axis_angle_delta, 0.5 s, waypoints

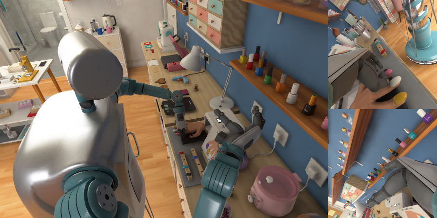R 470 -47 483, 10 98 14, 99 -9 -9, 96, tips 15 -12 123, 21 106 124, 4 106 125. L 376 336 56, 0 2 -100, -1 100 2, 6, tips 18 -33 102, 18 -64 108, 6 -43 73. Base. Camera 203 -489 863, 9 80 -59, 98 -18 -9

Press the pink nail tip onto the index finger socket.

right position: 0.1 0.1 0.0; rotation: -0.46 0.89 -0.02 0.1
left position: -0.1 -0.1 -0.5; rotation: -0.75 0.66 -0.06 0.5; gripper: 1.4; thumb: 0.0 0.8 0.9; index: 0.0 0.0 0.0; middle: 0.0 0.0 -0.1
base: 0.0 0.0 0.0
